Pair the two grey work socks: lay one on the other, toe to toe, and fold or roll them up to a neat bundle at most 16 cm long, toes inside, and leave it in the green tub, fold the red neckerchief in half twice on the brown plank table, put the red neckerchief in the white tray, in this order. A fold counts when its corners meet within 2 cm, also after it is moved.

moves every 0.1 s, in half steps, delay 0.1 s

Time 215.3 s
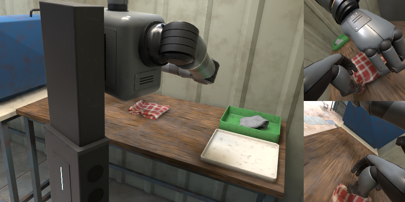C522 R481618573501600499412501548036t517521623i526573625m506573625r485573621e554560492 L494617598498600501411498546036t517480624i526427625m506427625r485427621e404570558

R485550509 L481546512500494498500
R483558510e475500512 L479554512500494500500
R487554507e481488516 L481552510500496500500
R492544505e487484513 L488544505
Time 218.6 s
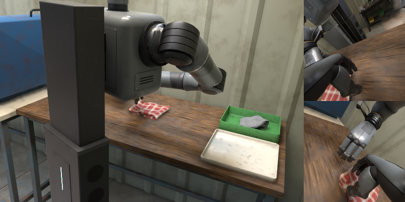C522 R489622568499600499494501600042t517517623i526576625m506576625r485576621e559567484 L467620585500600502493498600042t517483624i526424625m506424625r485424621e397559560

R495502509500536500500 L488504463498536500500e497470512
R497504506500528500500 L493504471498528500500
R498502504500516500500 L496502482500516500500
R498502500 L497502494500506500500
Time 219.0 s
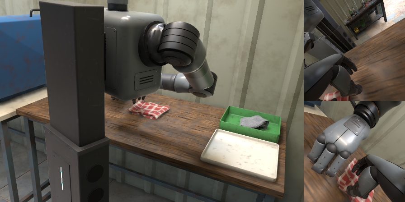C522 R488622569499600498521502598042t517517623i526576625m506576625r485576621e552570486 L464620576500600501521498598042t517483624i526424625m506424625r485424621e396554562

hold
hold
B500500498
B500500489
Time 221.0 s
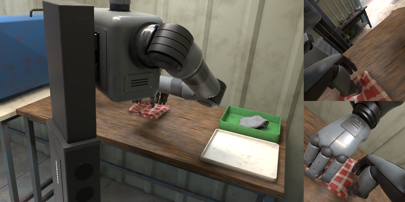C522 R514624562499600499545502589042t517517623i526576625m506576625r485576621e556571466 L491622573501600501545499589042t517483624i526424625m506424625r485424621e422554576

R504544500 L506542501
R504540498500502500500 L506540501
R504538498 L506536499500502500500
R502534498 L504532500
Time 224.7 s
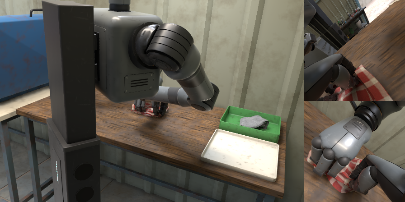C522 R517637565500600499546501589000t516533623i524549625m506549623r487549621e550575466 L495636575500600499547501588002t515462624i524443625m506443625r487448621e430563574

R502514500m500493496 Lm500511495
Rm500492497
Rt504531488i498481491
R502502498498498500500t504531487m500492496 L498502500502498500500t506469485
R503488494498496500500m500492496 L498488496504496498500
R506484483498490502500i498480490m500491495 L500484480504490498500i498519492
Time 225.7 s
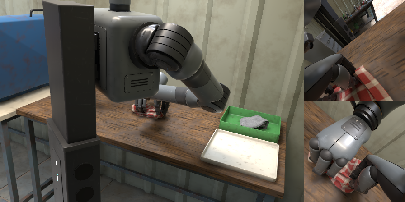C522 R519634558500600498533502595000t516533623i524549625m506550624r487548621e558573460 L496632565501600502533498594001t515461623i524443625m506444625r487448622e425562573

R516502460500474500500e547478463 L512502441500474500500
R519502462500474500500e543476464 L514504440500474500500
R523502462500474500500 L518504440500474500500
R525502464500474500500 L520502440500474498500
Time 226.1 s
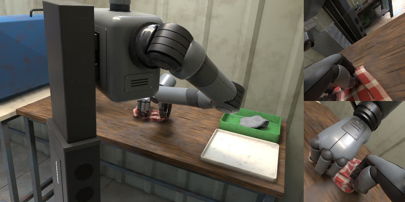C522 R523633550500600499514501599000t516533623i524549625m506550624r487548621e567570452 L499632552500600502514498599001t514461623i524443625m506444625r487448622e421564570

R525504466498474500500 L523502442500474498500
R523504468498476500500 L521504448498476500500
R521502472500480500500 L520504454498478500500
R514502483500486500500 L515502468500486500500
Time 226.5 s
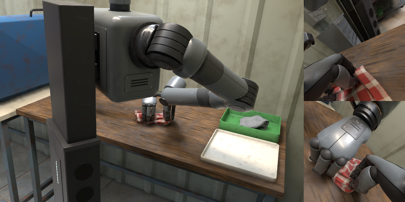C522 R528634542500600499495501600000t516533623i524549625m506550624r487548621e575565445 L504632541500600501496499600001t514461623i524444625m506444625r487448622e420568567

Lr500506497
hold
hold
hold
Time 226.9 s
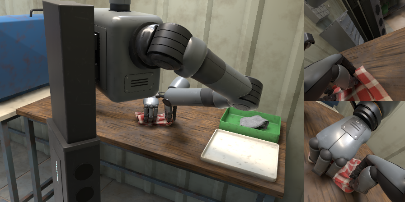C522 R529634541500600499491501600000t516533623i524549625m506550624r487548621e577562442 L505632538500600502492498600001t514461623i524443625m506444625r487449621e420569565

hold
hold
L498504500
hold
hold
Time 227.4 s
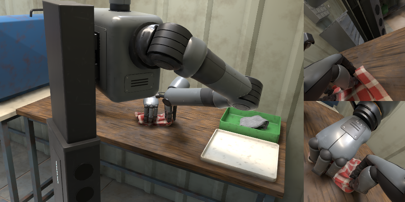C522 R529634541500600499491501600000t516533623i524549625m506550624r487548621e577562443 L505632538500600502492498600001t514461623i524443625m506444625r487449621e420569565

L498502500
Re497510492
Re484534479
R502502500e473552472
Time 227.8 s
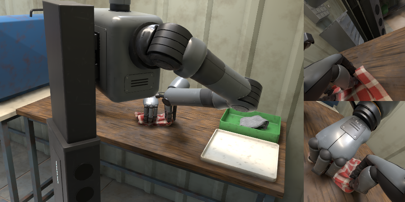C522 R529634541500600498491502600000t516533623i524550625m506550624r487548621e576564442 L505632538500600502492498600001t514461623i524443625m506444625r487449621e420569565

Re467556471
Re461556474
R502504500e457554474
R502504500e462544479
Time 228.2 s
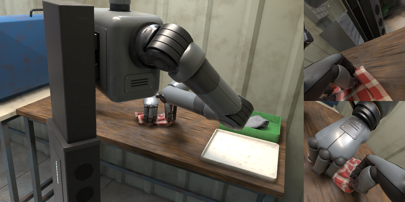C522 R529634541500600498491501600000t516533623i524550625m506550624r487548621e569576436 L505632538500600502492498600001t514461623i524443625m506444625r487449621e420569565

Re479522490
hold
hold
R513502489500490498500 L512504481500490500500
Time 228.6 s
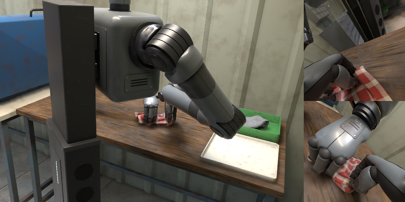C522 R529634541500600498491502600000t516533623i524550625m506550624r487548621e563582433 L505632538500600502492498600001t514461623i524443625m506444625r487449621e420569565

R526502475500480498500 L528502459500480500500
R535500467500476500500 L537500446500474500500
R539500466500472500500 L543500442500472500500
R541498466500472500500 L547498441500472498500
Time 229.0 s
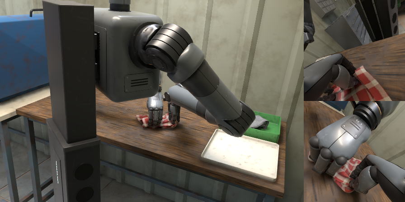C522 R534634536501600498477502597000t516533623i524550625m506550624r487548621e568578429 L511632529499600501478499597001t514461623i524443625m506444625r487449621e422573563

R541496466500472500500 L549496443500472498500
R543492468500472500500 L551492445500472500500e527542469
R545488470500472500500 L553490447500472500500e533544469
R547486469498474500500 L555486449502474500500e537540470
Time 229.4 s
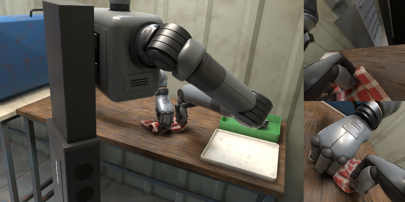C522 R544632529501600499458501591000t516533623i524550625m506550624r487548621e576568424 L522631518499600501459499591001t513461623i524443625m506444625r487449621e427582558

R547484469498476500500 L556484451502476498500
R548480471500476500500 L558482452500476498500
R548480473500476500500 L558484454500476498500
R550482475500478500500 L560484456500478500500
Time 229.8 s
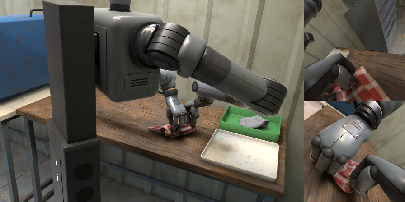C522 R554629522501600499442502582000t516533623i524550625m506550624r487548621e582557420 L534627508499600501443498582001t513461623i524443625m506444625r487449621e437590551

R552486475498478500500 L562486458500478500500
R554488475498480500500 L565488460500478498500
R552490475500480502500 L563492462500480498500
R554494475500482500500 L563494462500482498500
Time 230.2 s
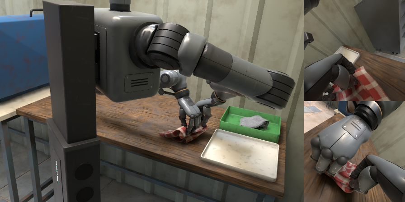C522 R565626516501600499430502572000t516533623i524550625m506550624r487548621e585550418 L548624499499600501431498572001t513461623i524444625m506444625r487449621e449595545

R552498477500484500500 L563496464500482498500
R552500479500486500500 L561500466500484498500
R552500479498486500500 L559502470500486500500
R550502479498488500500 L557502470500488500500
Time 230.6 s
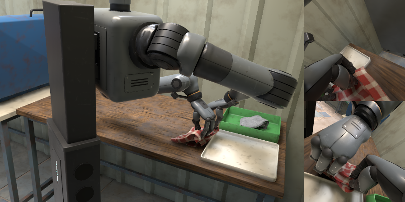C522 R576625511501600500422501563000t516533623i524550625m506550624r487548621e585549416 L561624492498600501423498563001t513461623i524444625m506444625r487449621e462597539

R548502479500490500500e504488500 L555504471500490498500e555496483
R548504479500492498500 L552504471500492498500e554488499
R546506480500492498500 L550504473500492498500e557480511
R544506482500494500500 L548506475500492498500e555476513
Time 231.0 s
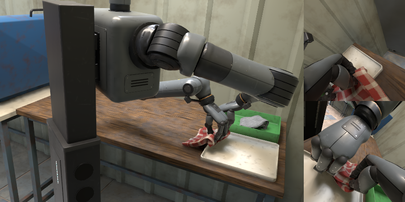C522 R586625506501600499418501557000t516533623i524550625m506550624r487548621e585548416 L573624486498600501419498558001t512461623i524444625m506444625r487449621e474596536

R544506482500494500500 L548508475500494498500e555476509
R544506482 L548506475500494498500e557474507
R544506480498496500500 L548506475500494500500e557470505
R544506480498494500500 L548506475e557468503
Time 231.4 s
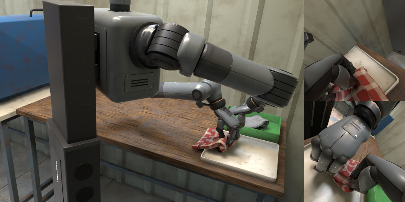C522 R596627502501600500416501554000t516533623i524550625m506550624r487548621e585548416 L583625481498600501416498554001t512461623i524444625m506444625r487449621e485591538

R544508482 L548506475500496498500e554466499
R544508482500496498500 L548506477500496498500e552466495
R544506480 L548506475498496498500e547470484
R544506480500498500500 L548506475500496498500
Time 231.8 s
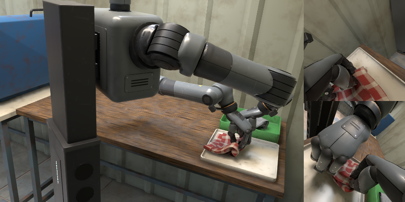C522 R606628498501600499414501551000t516533623i524550625m506550624r487548621e585548419 L594627476498600501415498552001t512461623i524444625m506444625r487449621e497584537

R544506480500496500500 L546504476500496498500
R542506480 L544504478
R537504483 L538504480e536474477
R521502492 L523502488500498498500e525480490
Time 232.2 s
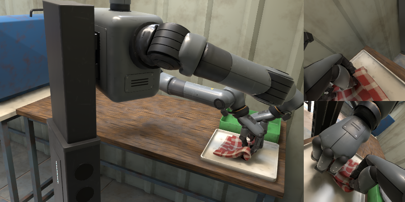C522 R615629493501600499413501549000t516533623i524550625m506550624r487548621e585549422 L603628472498600501413498550001t512461623i524444625m506444625r487449621e505579530

R506502499
hold
hold
hold
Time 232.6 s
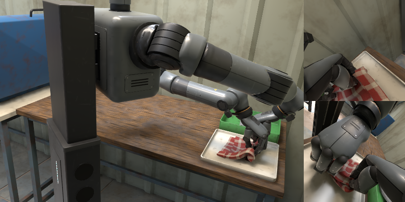C522 R617629492501600499413501549000t516533623i524550625m506550624r487548621e585549423 L605628471499600501413499550001t512461623i524444625m506444625r487449621e508577529

hold
hold
R500510500 L500510500
R500524500 L502524498
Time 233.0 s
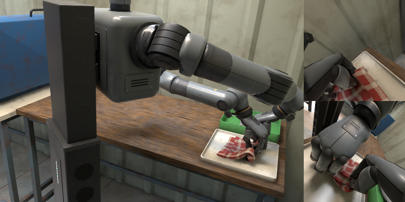C522 R617629492501600499413501549000t516533623i524550625m506550624r487548621e585549423 L605628471499600501413499549001t512461623i524444625m506444625r487449621e508577529

R502532500 L502530498
R502530498 L502528498
R500522498 L500520498
R500512500
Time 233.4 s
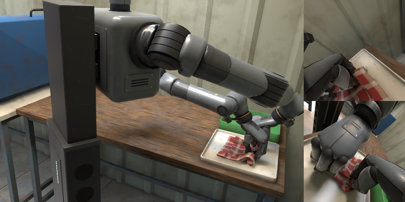C522 R617635492501600499413501549000t516533623i524549625m506550624r487548621e584552425 L606633470499600501413499550001t512461623i524444625m506444625r487449621e508577527

R500506502
R500506502
L500506502500500502500
Rt504531487
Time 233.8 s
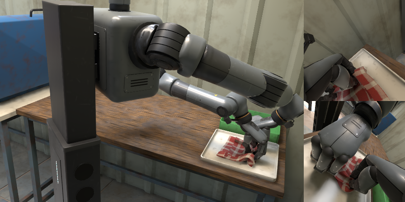C522 R617635492501600499413502549000t516533623i524550625m506550624r487548621e584553426 L606633470499600501413499550001t512461623i524444625m506444625r487449621e508578527

R500500500t504526490i499485493m500495497r500503500 L500502502t508474489i499514494m500507496r500501499
R498496500t502508497i500503499m500508500r499511501 L500498502t506494497i500500498m500495499r499490500
R498494500t501489501i502521501m500520501r498521501 Lt504516501i501486500m500486500r498479500
R500496502t500482501i502525500m500523501r498521500 L500498500t504523501i501485500m500483500
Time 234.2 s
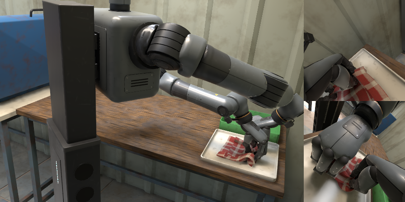C522 R617635492501600499413502549001t517536622i524552625m506555624r487555622e584553425 L606633470498600501413498550003t514460622i524442624m506440625r486442621e508577527

R500498500t500480501i502522500m500517500 Lt502523501i502482500m500485500
Rt500490500i501510499m500509499r499509499 Lt500511500i501490500m500492500r499493500
R498500500t500497500 Li500496500m500498500
Rm500501500
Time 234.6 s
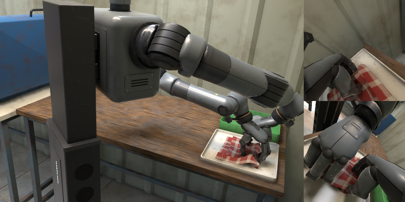C522 R617634492501600499413501549043t517517623i526576625m506576624r485574621e584552425 L606633470498600501413498550043t517483624i526424625m506424625r485426621e508577527

Rt500501500 Lt500499500
Rr500501500
R500502500
R502504500 L500504500
R504506498 L502506498
R506508497 L504508498
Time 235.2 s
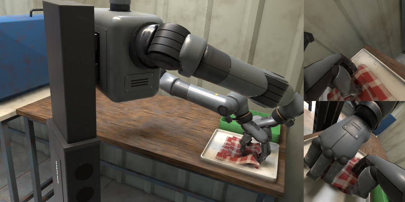C522 R618634492501600499413501549042t517517624i526576624m506576625r485576621e584552425 L606633470498600501413498550042t517482624i526424625m506424625r485424621e508577527

R504508498500498502500 L504508498
R504506498 L504506498
R504506498500500500500 L504506498
R506506497 L504506498
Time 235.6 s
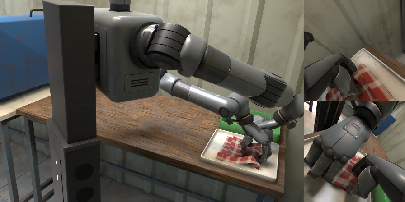C522 R619635491500600499413501549042t517518624i526576624m506576625r485576621e584553427 L607634470498600501413498550042t517482624i526424625m506424625r485424621e509577525

R506506497 L504506496
R506506497 L504506498502498500500
R506506497 L504506498
R506506497 L504508498i500499500
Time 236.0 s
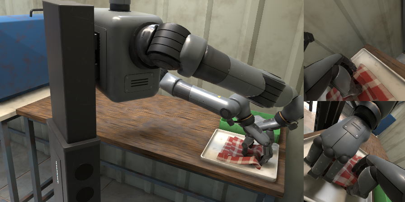C522 R620636490501600499413501549042t517518624i526576624m506576625r485576621e584553428 L608635469499600501413498549041t517482624i526425625m506424625r485424621e510576524

R506508497 L504506498
R506506495 L504506500
R506506497500500500500 L504508500
R506506497i500499500 Li500498501
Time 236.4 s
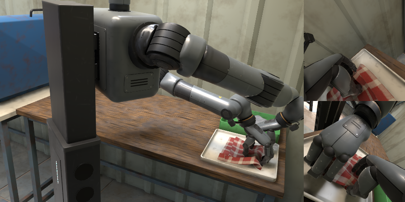C522 R621636490501600500413501549042t517518624i526576624m506576624r485576621e583554429 L609635468499600502413498549041t517482624i526425624m506424625r485424621e511575522

hold
Ri500499501 Li500497501
L500508502500500502500i500497500
hold
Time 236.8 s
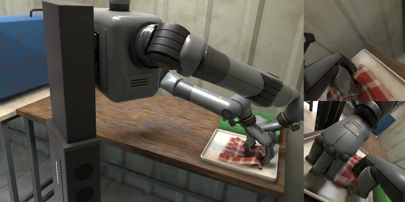C522 R621637489500600500413500549042t517518624i526576625m506576624r485576621e583554430 L609635468499600501413498549041t517482624i526425625m506424625r485424621e511575522

Li500497500
R500494500 L500494500i500497500
R500474500 L500474502500500500500i500497500e508486525
R500458502i500500499 L500458502i500499500e514476539
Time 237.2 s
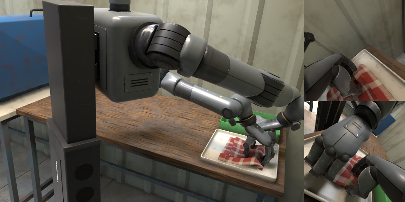C522 R621635489500600500413500549042t517518624i526576625m506576625r485576621e584553429 L609634468498600501413498549042t517482624i526423625m506424625r485424621e511575522

R496450504500500498500 L496454500i500501500e514472541
R489446511500502498500 L486456501i500502500e506480540
R484442518 L474458504e496492539
R477438528500506500500 L462464506e484502542
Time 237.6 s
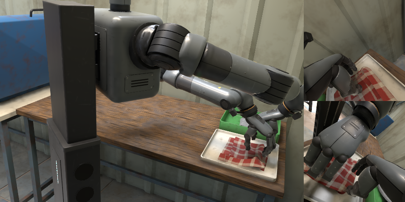C522 R620624491501600500413501550042t517518624i526576624m506576625r485576621e586549423 L608624469499600501413498549042t517482624i526423625m506424625r485424621e513571530

R468436539500508500500 L448468507
R466442539498508500500 L448476507
R473454533 L458482506
R484472520500504502500 L474490504
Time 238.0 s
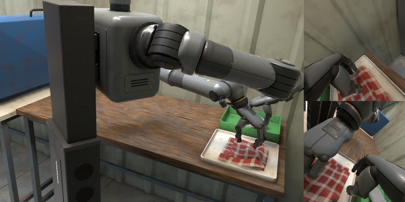C522 R614611498502600499416502554042t517518624i526576624m506576625r485576621e587543419 L598617470499600501413498549042t517482624i526424625m506424625r485424621e509573539

hold
R500500500
hold
hold
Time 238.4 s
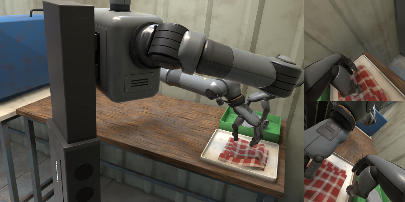C522 R613608500501600499417501555042t517518624i526576624m506576625r485576621e587542419 L596616470498600501413498549042t517482624i526424625m506424625r485424621e507573541

R498502502
L498500500
L498500500
hold
